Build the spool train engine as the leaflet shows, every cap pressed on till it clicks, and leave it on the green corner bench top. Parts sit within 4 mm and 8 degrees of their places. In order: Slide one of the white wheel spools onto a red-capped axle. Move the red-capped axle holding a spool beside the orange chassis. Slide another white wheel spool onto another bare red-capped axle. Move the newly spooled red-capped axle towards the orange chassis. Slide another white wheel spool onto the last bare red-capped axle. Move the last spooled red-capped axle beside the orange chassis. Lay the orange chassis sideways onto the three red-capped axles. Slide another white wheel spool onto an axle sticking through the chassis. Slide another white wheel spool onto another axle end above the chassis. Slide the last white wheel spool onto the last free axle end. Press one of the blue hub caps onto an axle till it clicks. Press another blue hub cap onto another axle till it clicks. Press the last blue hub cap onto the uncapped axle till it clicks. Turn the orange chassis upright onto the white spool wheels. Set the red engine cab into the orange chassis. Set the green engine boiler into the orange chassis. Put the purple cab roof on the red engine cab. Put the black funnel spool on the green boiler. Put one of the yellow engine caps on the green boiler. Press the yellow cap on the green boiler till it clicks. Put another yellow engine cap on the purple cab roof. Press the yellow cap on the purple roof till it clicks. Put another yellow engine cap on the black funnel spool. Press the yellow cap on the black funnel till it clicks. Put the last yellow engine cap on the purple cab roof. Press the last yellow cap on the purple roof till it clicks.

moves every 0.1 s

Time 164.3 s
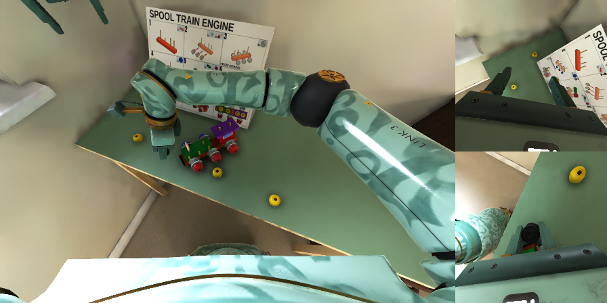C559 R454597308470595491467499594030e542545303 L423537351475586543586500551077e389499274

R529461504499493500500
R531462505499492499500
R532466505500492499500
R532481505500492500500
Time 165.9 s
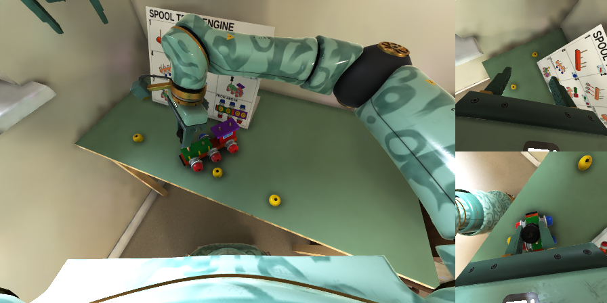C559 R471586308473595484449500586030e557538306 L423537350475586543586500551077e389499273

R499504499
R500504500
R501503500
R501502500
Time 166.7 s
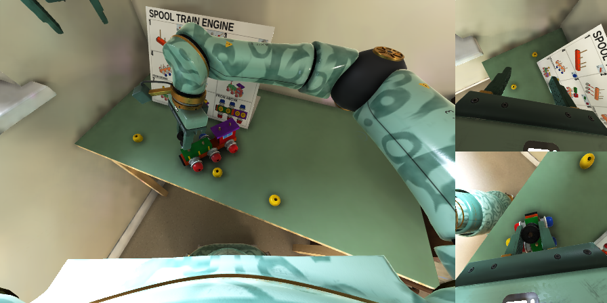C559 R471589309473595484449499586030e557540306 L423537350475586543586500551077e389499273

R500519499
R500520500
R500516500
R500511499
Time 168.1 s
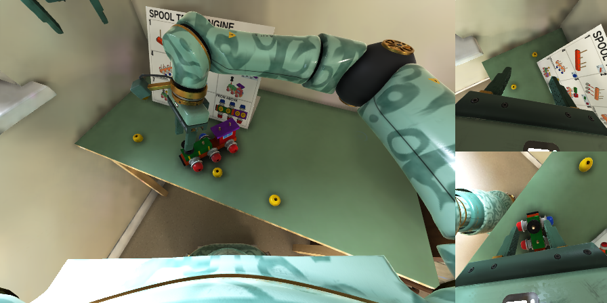C559 R472583308472595483447499585051e558538306 L423537351475586543586500551077e389499274

R525473485498491503500
R539495478497490503500e540507498
R545509474497490503500e546516495
R546516474497491502500e546517492
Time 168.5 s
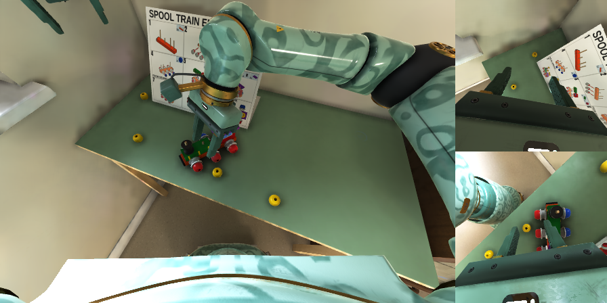C559 R488581298471593476435499576051e573538305 L423537351475586543586500551077e388499273

R545519474497490502500e545517489
R545520474497490502500
R546519474497490502500
R546519474497490502500
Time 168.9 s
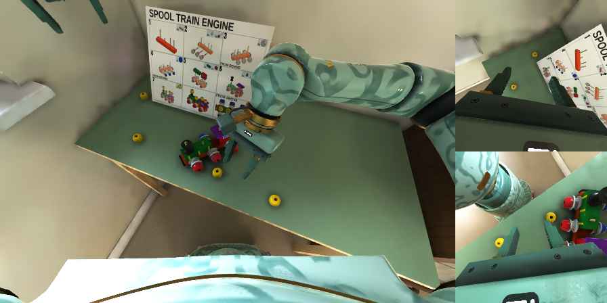C559 R508589287471590469425499566051e593544298 L423537350475586543586500551077e389499273

R545520474497490501500
R545520474497490501500
R543521475496491501500
R539521478497491501500
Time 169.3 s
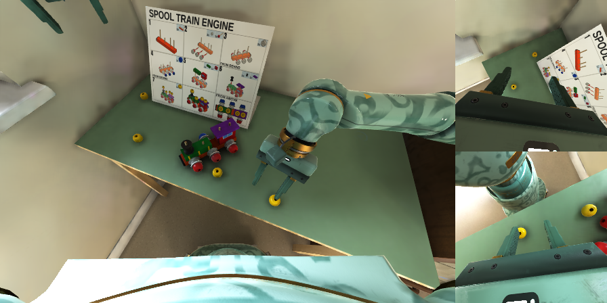C559 R527598276474588461417500555051e611548286 L423537350475586543586500551077e388499273

R528520484498493501500
R517517489498495500500
R508510494
hold
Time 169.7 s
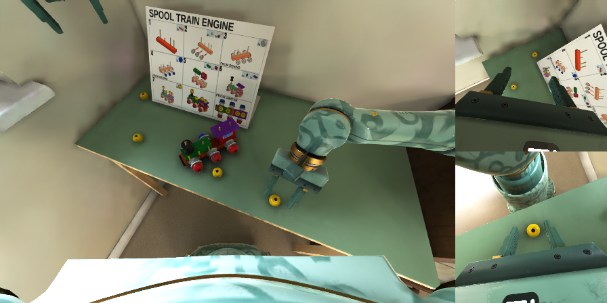C559 R534604272476587457413500550051e617550280 L423537350475586543586500551077e389499273

hold
hold
R500509500
R500517501
R500515501
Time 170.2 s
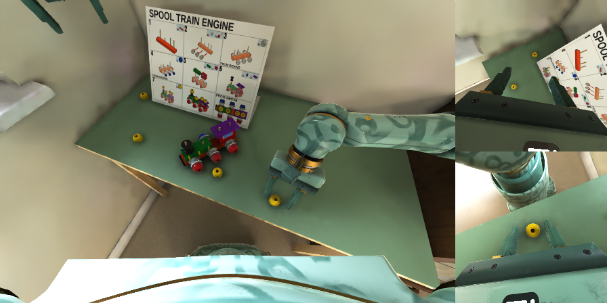C559 R534607273476587457413501550051e617551280 L423537350475586543586500551077e389499273

R500510500
R500506499
R500504499
hold
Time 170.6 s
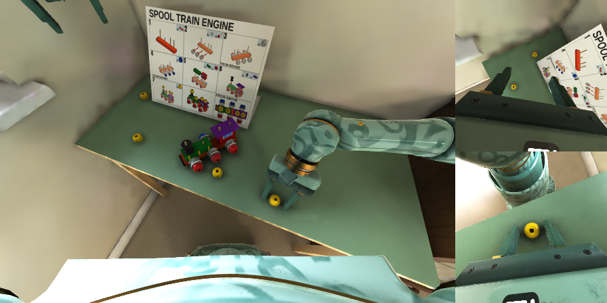C559 R534611273476587457413501550051e616553280 L423537350475586543586500551077e389499273

hold
R500499500500500500460
R500500500500500500460
R500500499500500500460
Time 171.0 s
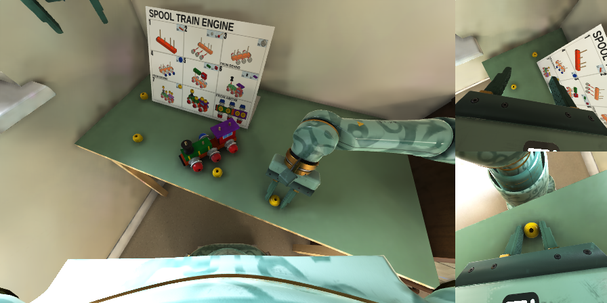C559 R534611273476587457413501550029e616553280 L423537350475586543586500551077e389499273

R500500499500500500490
R500500499500500500490
R500500500500500500490
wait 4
R490488507500502500500
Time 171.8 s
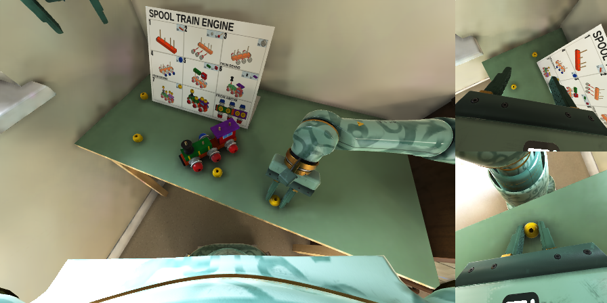C559 R533611273476587457413501550029e616553280 L423537350475586543586500551077e389499273

R479477515500504500500
R469476524500509500500
R461481529500513501500
R458484532500514501500
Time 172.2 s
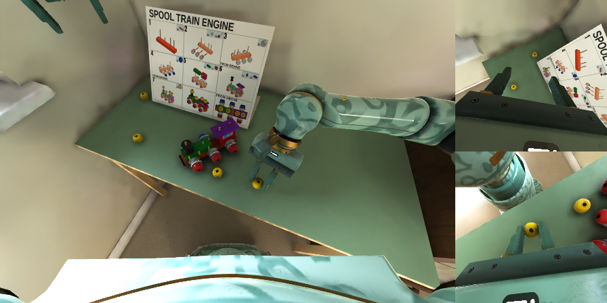C559 R519601284470587461422501562029e607552288 L423537350475586543586500551077e389499273

R457486533501515501500
R457487533501515501500
R458487533501515501500
R459487532501515500500
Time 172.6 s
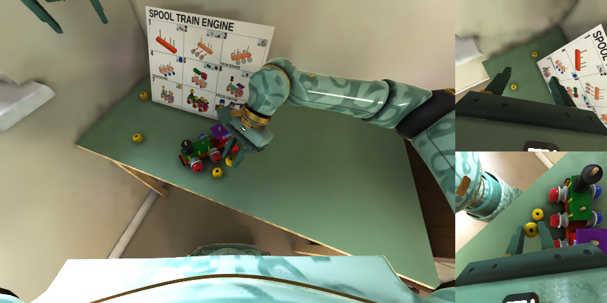C559 R500596299462587469437500578029e593551297 L423537350475586543586500551077e389499273

R462488530501514500500
R470491524501511501500
R480494517501508501500
R490497509
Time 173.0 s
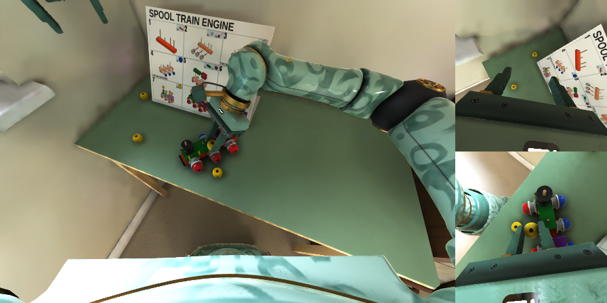C559 R489592309458587475449500586029e582550301 L423537350475586543586500551077e389499273

hold
hold
hold
R490500507
R480502514
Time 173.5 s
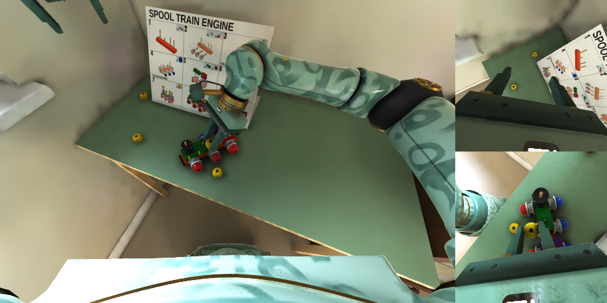C559 R487592310457587475449500586029e579550302 L423537350475586543586500551077e388499273

R481506513
R489509508
R496508503
R499505501
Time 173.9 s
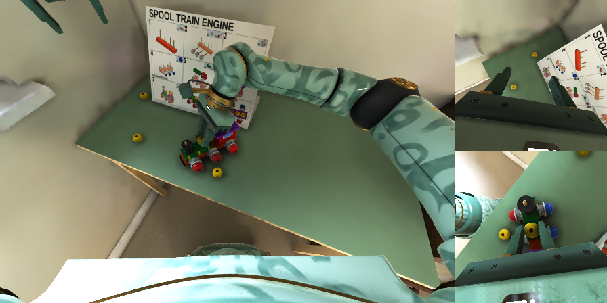C559 R481596314458587475449500586029e573551303 L423537350475586543586500551077e389499273

R500504500
R500503499
R500502499
hold
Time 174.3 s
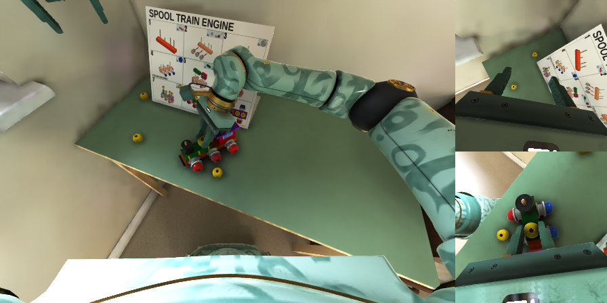C559 R481597314458587476449499586029e572552303 L423537350475586543586500551077e389499273

hold
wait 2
R500500499
R500501499500500500513
hold
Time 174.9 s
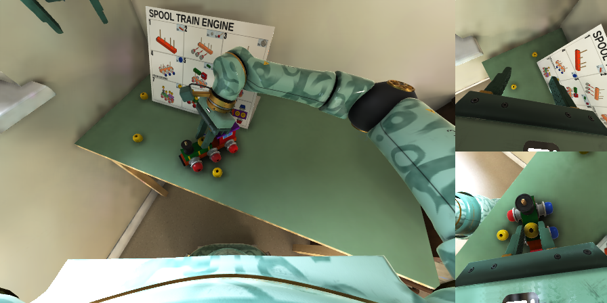C559 R481598314458587476449499586031e572552303 L423537350475586543586500551077e389499273

R500501500
hold
hold
hold
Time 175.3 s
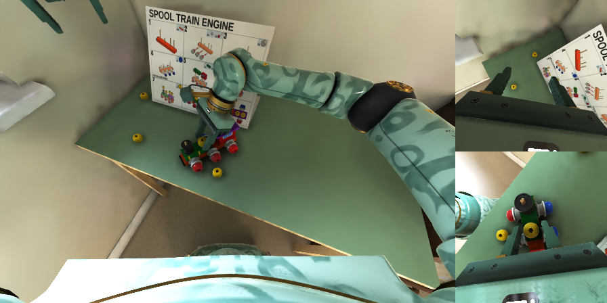C559 R481598314458587476449500586042e572552303 L423537350475586543586500551077e389499273

R500493499
R499487498
R499487498
R499490499
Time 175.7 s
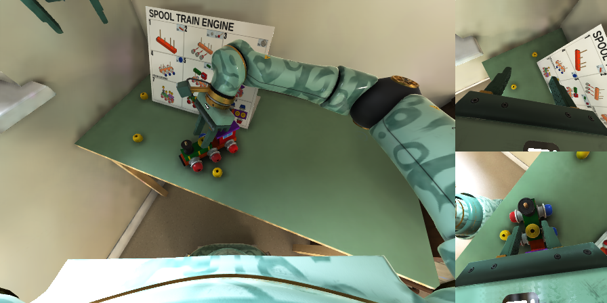C559 R481594314458587476449499586042e572550303 L423537350475586543586500551077e389499273

R500494500
hold
R500499499
R500499499500500500471
hold
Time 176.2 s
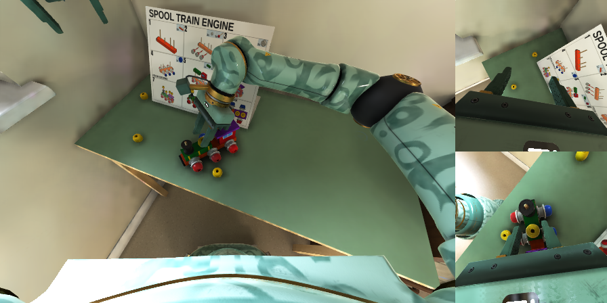C559 R481593314458587476449500586041e572549304 L423537350475586543586500551077e389499273

hold
hold
R500500500
R500502500
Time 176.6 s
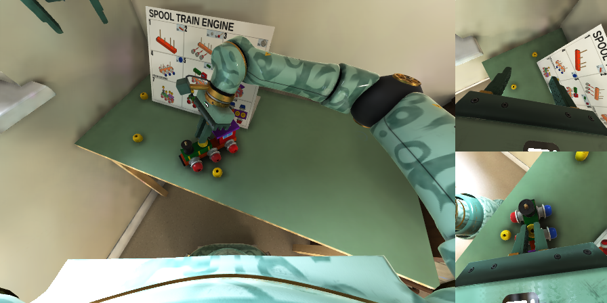C559 R481593314458587476449500586013e572549304 L423537350475586543586500551077e389499273

R500504499
R500505499
R500505500
hold
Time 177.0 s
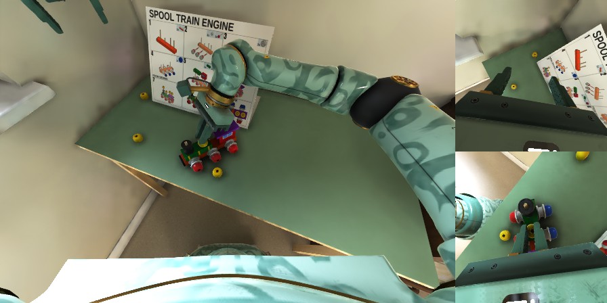C559 R481594314457587476449499586013e572550304 L423537351475586543586500551077e389499274

hold
hold
hold
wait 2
R500506499
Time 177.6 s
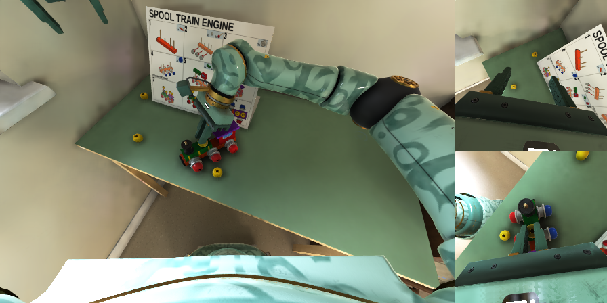C559 R481594314457587475449499586013e572550304 L423537350475586543586500551077e389499274

R501508499
hold
hold
hold
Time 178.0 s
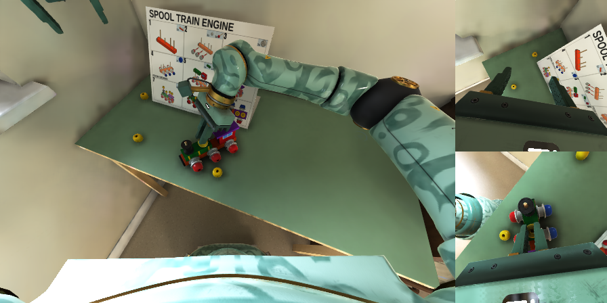C559 R481594314457587476449499586013e572550304 L423537351475586543586500551077e389499274

hold
R500509499
R500510500
R500510499
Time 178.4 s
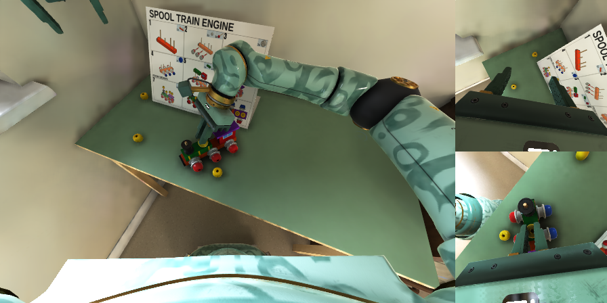C559 R481594315457587476449499586013e572550304 L423537351475586543586500551077e389499274

hold
hold
hold
hold
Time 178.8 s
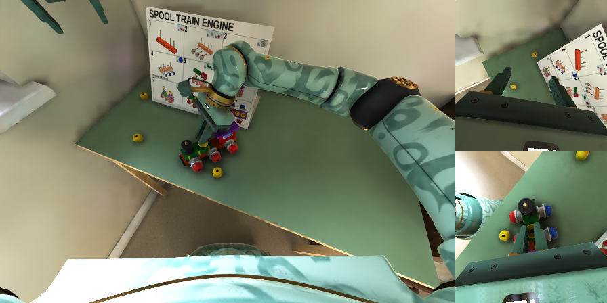C559 R481594314457587476449499586013e572551304 L423537351475586543586500551077e389499274

hold
hold
hold
hold
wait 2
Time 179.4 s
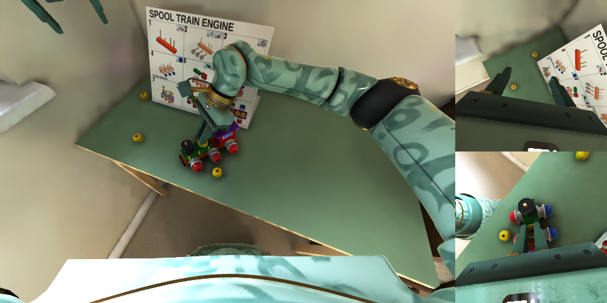C559 R481594314457587476449499586013e572551304 L423537351475586543586500551077e389499274

hold
hold
hold
hold
hold
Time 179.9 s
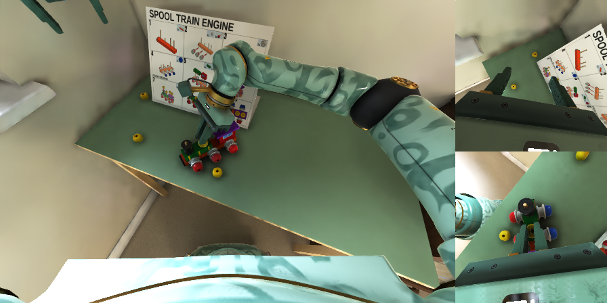C559 R481594314457587476449499586013e572551304 L423537350475586543586500551077e389499274

hold
hold
R503492501 L509495493500499500500
R508476503500501499500 L519493485500498500497
R522468509500503500500 L528504478500497500500
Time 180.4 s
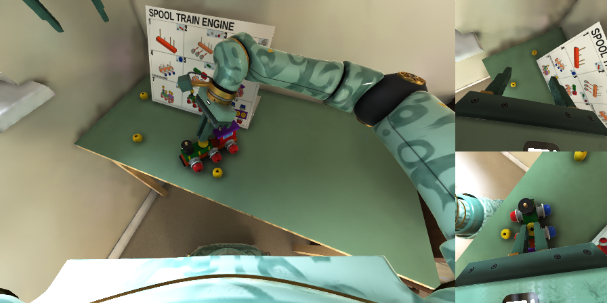C559 R482589315457587476450500587013e574547303 L427535347474586543585500552074e390497273

R538474516500505500500 L532521473500497500497
R547484522500507500500 L533531474500497500500
R549491523499507500500 L532534475500497500497
R549493523499507500500 L532534474499496500500
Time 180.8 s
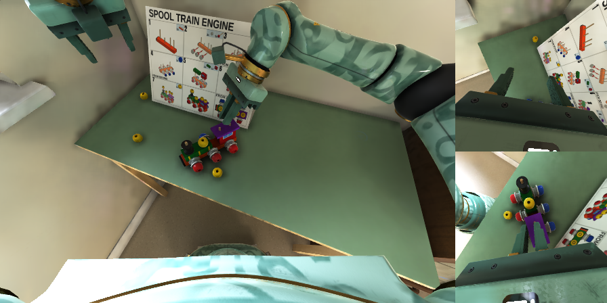C559 R501582323455587480458500591013e589542300 L441547336472586543583500556068e393498277

R549493523500507500500 L531533474499496500497
R550494523500507500500 L532533474500497500500
R550495523500507500500 L532534474500497500497
R549495523500507500500 L532534474499497499500
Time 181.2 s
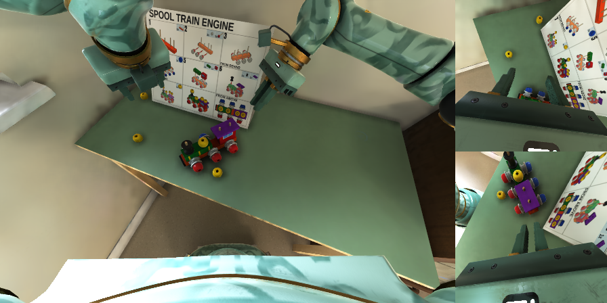C559 R523579334452587484469500595013e602540294 L455561324469586541580500560062e402501287

R549494524500507500500 L532533474499497499497
R548494523500507500500 L531533474500497500500
R545495521500507500500 L531533475500497500497
R535496516500505499500 L532533474499496499500
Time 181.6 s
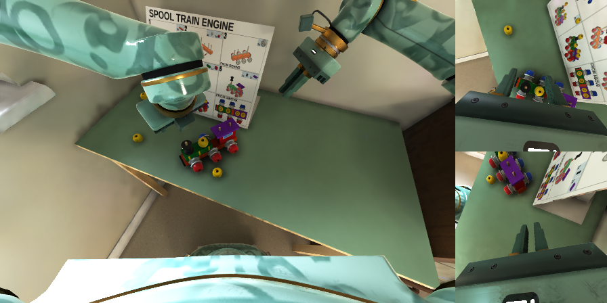C559 R544576344450586489479500598013e610537289 L469576313467586539577500564056e417508297

R524497511500503499500 L532533474500496499497
R512498505 L531533474500497500500
L531533475499497500500
L529533476500497500500
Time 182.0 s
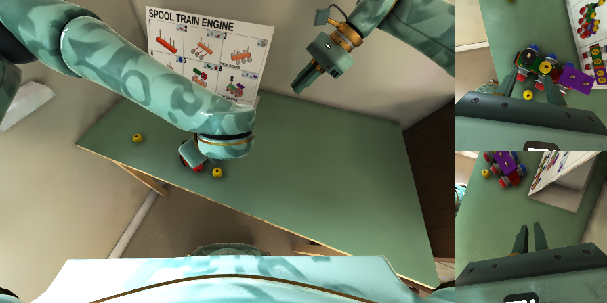C559 R551576347451587491482500598013e611536288 L483591302465586537573500568053e437519303

R499500500 L525532479500497499500
L518526485500498499500
L510520491500499500497
L505511495
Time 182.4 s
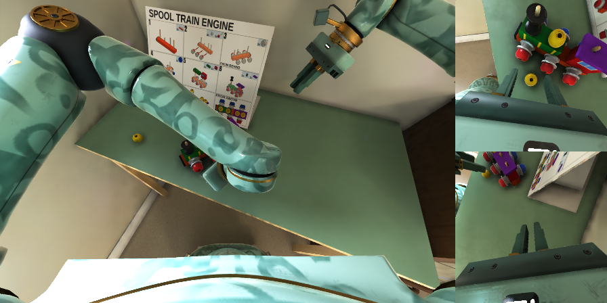C559 R551576347451587491482500598013e611536288 L491603295464586536571500571053e450529304

hold
hold
hold
hold
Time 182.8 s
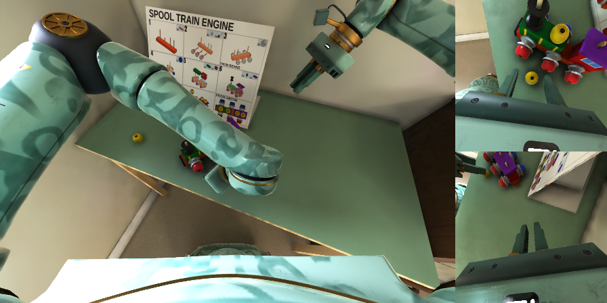C559 R551576347451587491482500598013e611536288 L491604294464586536571500571050e451529304

hold
L500508503
L501516505
L501515504
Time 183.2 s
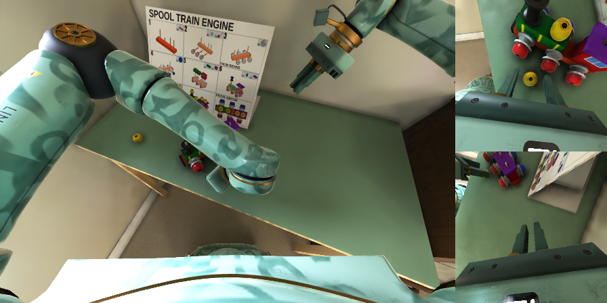C559 R551576347451587491482500598013e611536288 L491608296464586536571500571050e451532304

L500510501
L501507500
L501505500
hold
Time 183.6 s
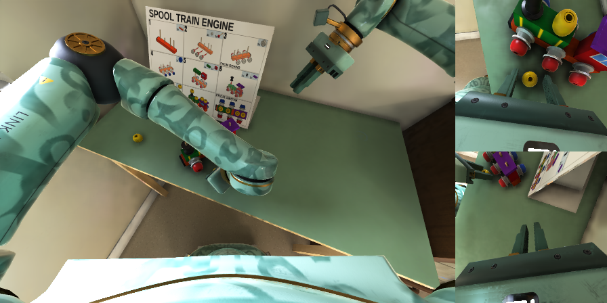C559 R551576347451587491482500598013e611536288 L492611296464586536571500571050e451534304

L499500499
L499499499500500500460
L500499499500500500460
L500500500500500500460
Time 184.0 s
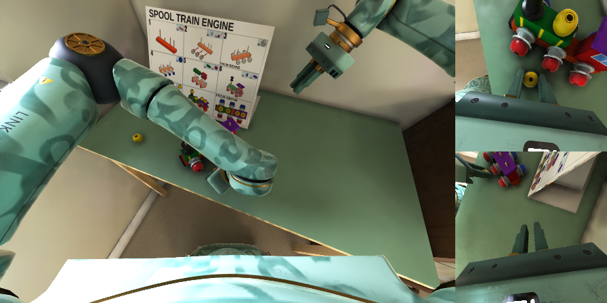C559 R551576347451587491482500598013e611536288 L492611296464586536571500571029e451535304

L500500500500500500490
L500500500500500500490
L500500499500500500490
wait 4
L501486504500501500500
L504471509500502500500
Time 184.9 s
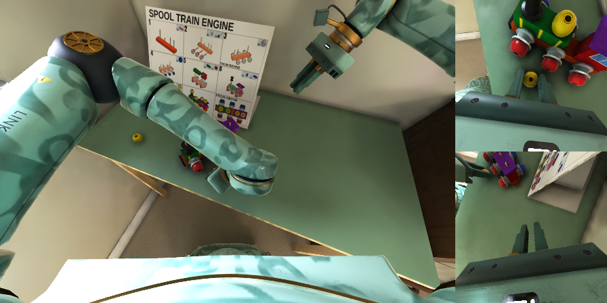C559 R551576347451587491482500598013e611536288 L492609297464586536571500570029e451533304

L509464516500505500500
L513464523500508500500
L516466529500509500500
L517469532500509500500
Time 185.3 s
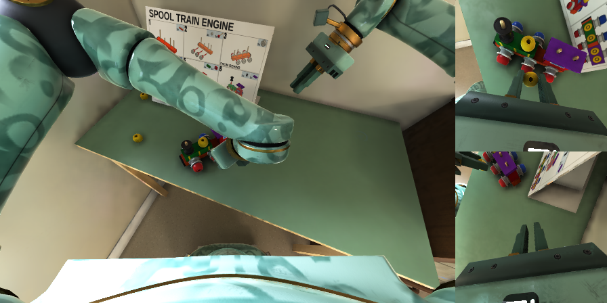C559 R551576347451587491482500598013e611536288 L497593307468586539578500563029e449521303

L517473531500509500500
L516478529500508500500
L513487523501506499500
L508496516501505499500
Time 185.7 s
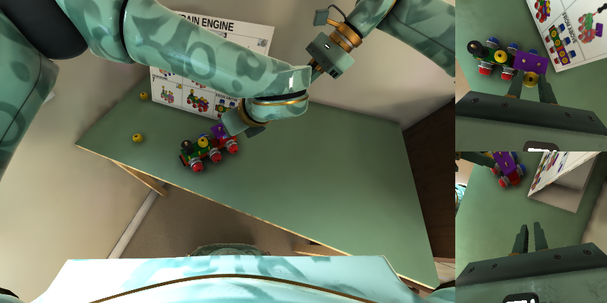C559 R551576347451587491482500598013e611536288 L504584319473586542585500553029e450515302

L503500508
L501500502
hold
hold
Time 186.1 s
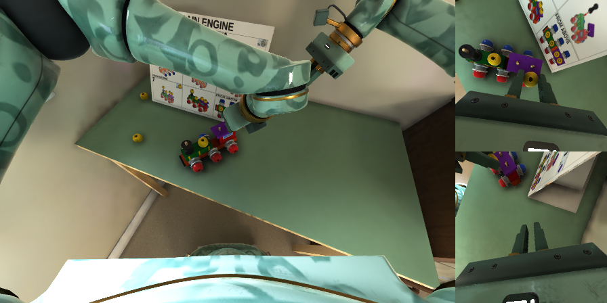C559 R551576347451587491482500598013e611536288 L505584322474586544586500551029e450516302

L494501509
L489502518
L491505516
L495508509
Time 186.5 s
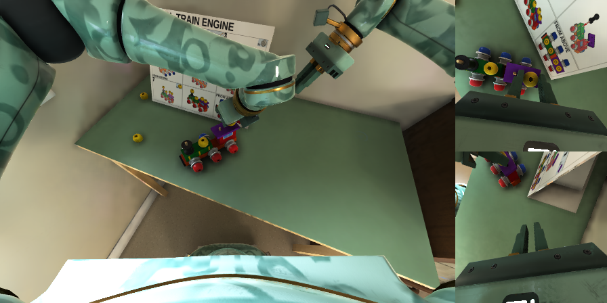C559 R551576347451587491482500598013e611536288 L502586327474586543586500551029e447517303

L498507504
L500505501
L500504499
L500504499
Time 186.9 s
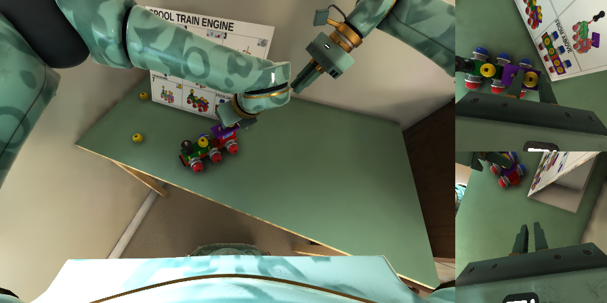C559 R551576347451587491482500598013e611536288 L502589328474586544586500551029e447519303

hold
hold
hold
L500500499
L500501499500500500510
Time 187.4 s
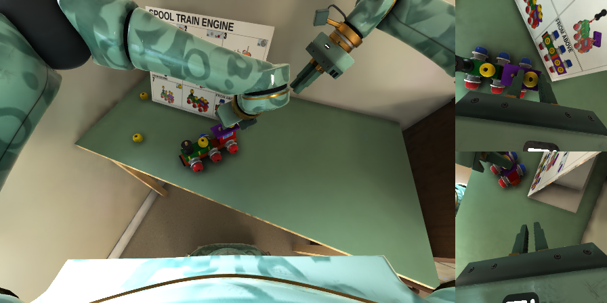C559 R551576347451587491482500598013e611536288 L502589328474586544586500551029e447519303

L500501500500500500507
hold
hold
hold
hold
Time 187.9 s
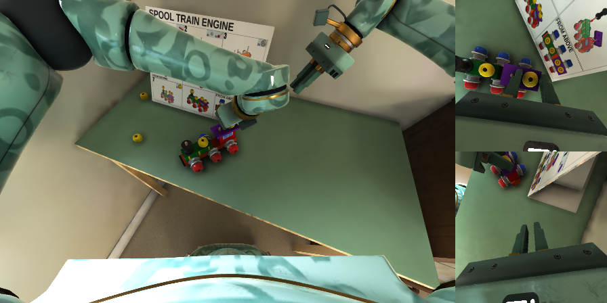C559 R551576347451587491482500598013e611536288 L502590328474586543586500551036e447520303

L499493499
L499488499
L500487499
L500490500
